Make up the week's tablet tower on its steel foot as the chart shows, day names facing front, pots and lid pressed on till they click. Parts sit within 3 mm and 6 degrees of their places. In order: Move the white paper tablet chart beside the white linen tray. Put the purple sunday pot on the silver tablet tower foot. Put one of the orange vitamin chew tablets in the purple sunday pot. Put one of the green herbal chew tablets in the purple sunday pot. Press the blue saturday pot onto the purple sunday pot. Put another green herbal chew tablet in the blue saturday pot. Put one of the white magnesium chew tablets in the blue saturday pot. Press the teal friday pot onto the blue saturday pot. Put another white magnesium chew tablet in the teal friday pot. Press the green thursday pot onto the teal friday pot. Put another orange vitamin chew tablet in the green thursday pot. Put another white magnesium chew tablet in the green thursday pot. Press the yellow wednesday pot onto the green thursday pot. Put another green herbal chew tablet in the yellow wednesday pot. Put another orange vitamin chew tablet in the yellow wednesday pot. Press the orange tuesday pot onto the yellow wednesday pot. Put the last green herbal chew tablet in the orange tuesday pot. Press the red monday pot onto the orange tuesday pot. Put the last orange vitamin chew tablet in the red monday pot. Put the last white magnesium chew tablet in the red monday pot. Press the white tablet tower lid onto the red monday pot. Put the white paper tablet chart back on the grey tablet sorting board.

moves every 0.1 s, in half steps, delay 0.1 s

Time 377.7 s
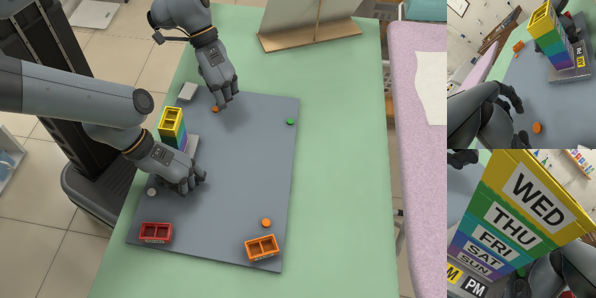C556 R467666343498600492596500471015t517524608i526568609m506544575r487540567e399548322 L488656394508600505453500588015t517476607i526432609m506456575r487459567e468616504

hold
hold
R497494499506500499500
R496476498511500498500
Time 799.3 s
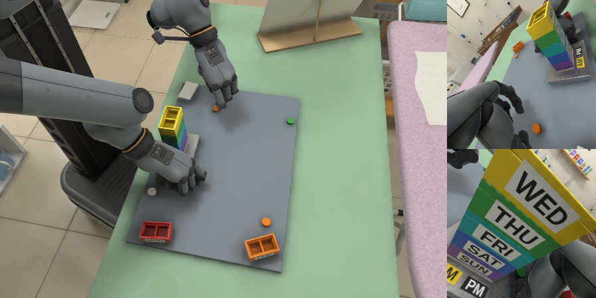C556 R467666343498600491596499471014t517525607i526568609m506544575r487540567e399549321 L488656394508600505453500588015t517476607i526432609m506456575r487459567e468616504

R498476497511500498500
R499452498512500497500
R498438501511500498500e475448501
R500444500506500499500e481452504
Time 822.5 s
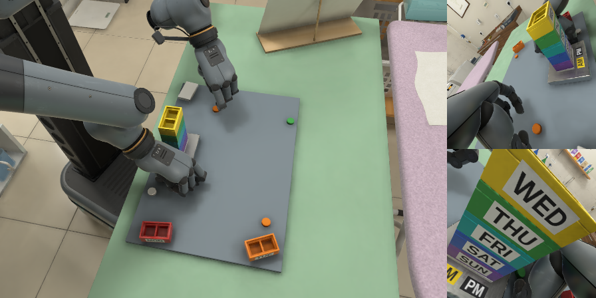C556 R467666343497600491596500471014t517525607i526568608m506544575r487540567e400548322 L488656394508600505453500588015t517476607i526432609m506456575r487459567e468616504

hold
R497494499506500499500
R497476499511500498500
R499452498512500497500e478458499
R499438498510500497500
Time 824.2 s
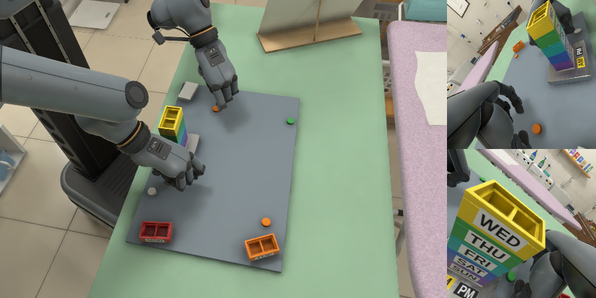C556 R467661343498600494596501471015t517524608i526568609m506544575r487540567e397542322 L488656394508600505453500588015t517476607i526432609m506456575r487459567e468616504

R498530501496500500500
R498520501
R499514503
R498510501
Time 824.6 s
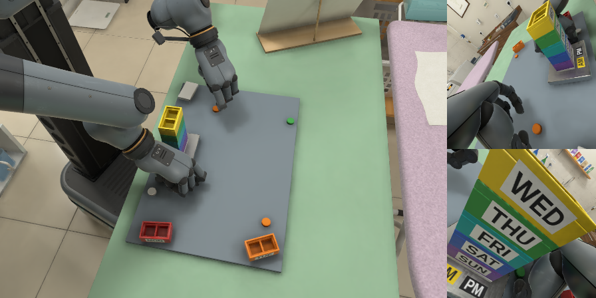C556 R467666343497600491596500470015t517525608i526568609m506544575r487540567e400548322 L488656394508600505453500588015t517476607i526432609m506456575r487459567e468616504

hold
hold
R498494501504500500500
R497476499511500498500
R501452497512500497500
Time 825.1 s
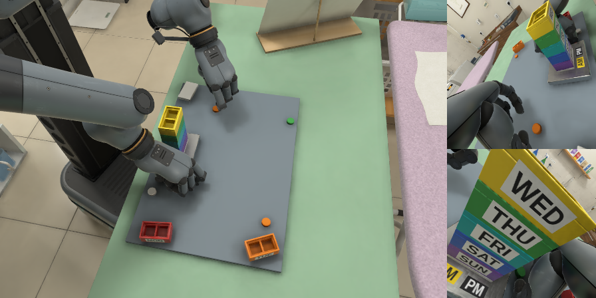C556 R467666343498600493596500470015t517525608i526568609m506544575r487540567e399548322 L488656394508600505453500588015t517476607i526432609m506456575r487459567e468616504

R499438498510500497500
R498444501e482452506
R498462501e496464509
R503482501501500502500e498482504
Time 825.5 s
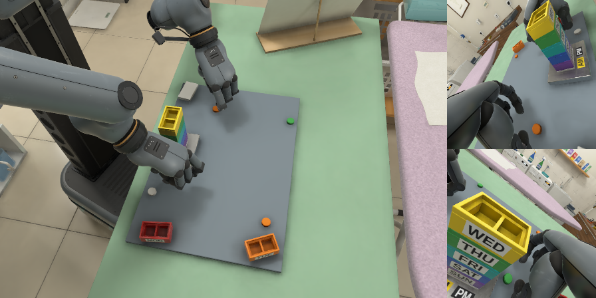C556 R467655343500600499596500470015t517524608i526568609m506544575r487540567e394539321 L488656394508600505453500588015t517476607i526432609m506456575r487459567e468616504

hold
hold
hold
R498516501496500500500
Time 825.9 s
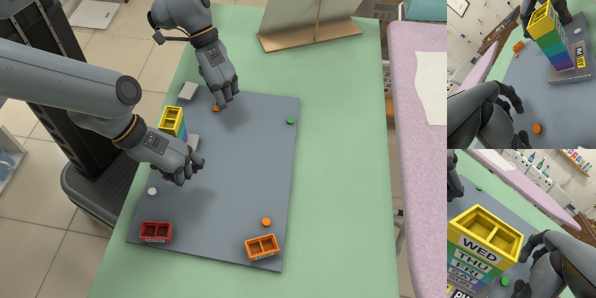C556 R467653343499600500595501470015t517524608i526568609m506544575r487540567e393537322 L489656394508600505453500588015t517476607i526432609m506456575r487459567e468616504

R499534503492500502500
R498548501490500503500
R500552500489500502500
R500544500
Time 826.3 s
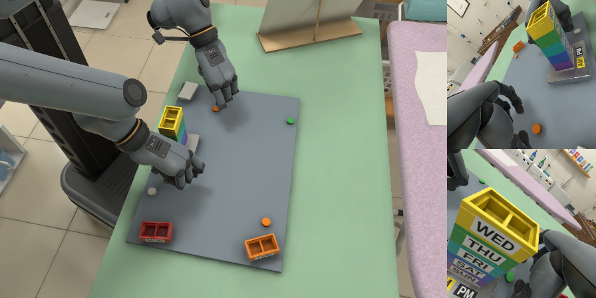C556 R467659343498600495596501470015t517524608i526568609m506544575r487540567e397542322 L488656394508600505453500588015t517476607i526432609m506456575r487459567e468616504

R498530501496500500500
R500518500
R501512502
R498510501
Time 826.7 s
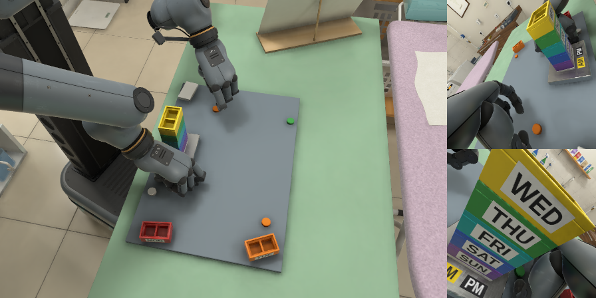C556 R467666343497600491596500470015t517524608i526568609m506544575r487540567e400548322 L488656394508600505453500588015t517476607i526432609m506456575r487459567e468616504

hold
hold
R497492499504500500500
R497476499511500498500
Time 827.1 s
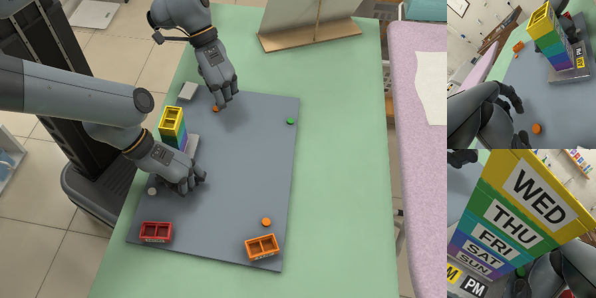C556 R467666343498600492596500470014t517525607i526568609m506544575r487540567e400548322 L488656394508600505453500588015t517476607i526432609m506456575r487459567e468616504

R501452497512498497500
R499438498511498498500
R500444500506500499500
R501464502e492466507
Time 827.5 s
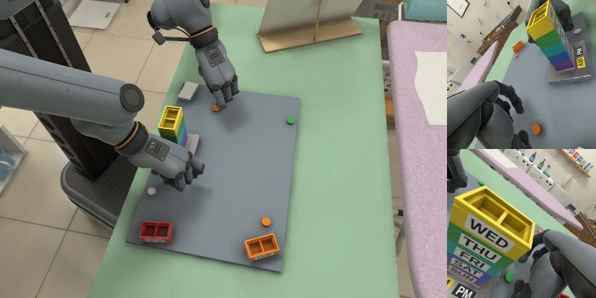C556 R467656343499600499596500471015t517524608i526568609m506544575r487540567e394541321 L488656394508600505453500588015t517476607i526432609m506456575r487459567e468616504

R501482502
hold
hold
hold
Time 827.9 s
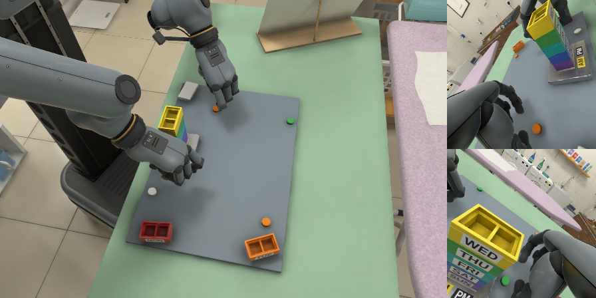C556 R467653343499600500596501471015t517524608i526568609m506544575r487540567e393537322 L489656394508600505453500588015t517476607i526432609m506456575r487459567e468616504

R500516500497500502500
R500534500492500502500
R500550500490500503500
R502554499490500503500
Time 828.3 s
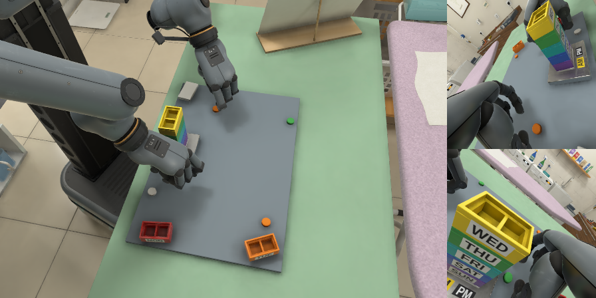C556 R467658343498600496596501471015t517524608i526568609m506544575r487540567e395539322 L488656394508600505453500588015t517476607i526432609m506456575r487459567e468616504

R500544500491500501500
R501528502
R498518501497500499500
R498514501
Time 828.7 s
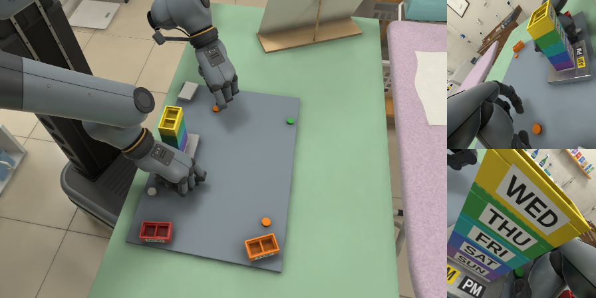C556 R467666343497600491596500471015t517524608i526568609m506544575r487540567e400547322 L488656394508600505453500588015t517476607i526432609m506456575r487459567e468616504

R498510501
hold
hold
R497494499507500500500
R497476499511500498500
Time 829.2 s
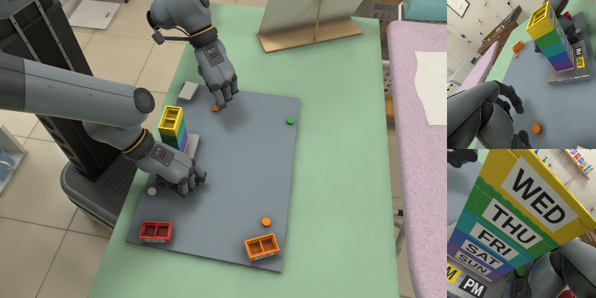C556 R467666343498600491596500471014t517525607i526568608m506544575r487540567e400548322 L488656394508600505453500588015t517476607i526432609m506456575r487459567e468616504

R501452497512500497500
R499438498511500498500
R500444500506500499500
R501462502
